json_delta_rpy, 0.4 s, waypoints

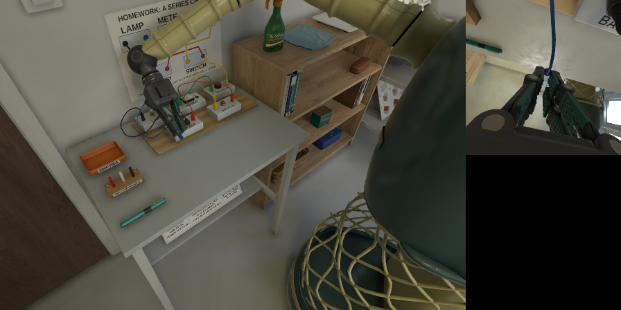R 742 57 111, -66 39 -65, -49 -87 -2, 10. Base. Camera 344 580 647, 27 -64 -72, -92 -38 0

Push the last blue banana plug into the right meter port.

{"arm": {"position": {"x": 27.6, "y": -96.2, "z": 53.6}, "rotation": {"roll": -12.3, "pitch": -20.5, "yaw": 9.6}, "grip": 0.00}}
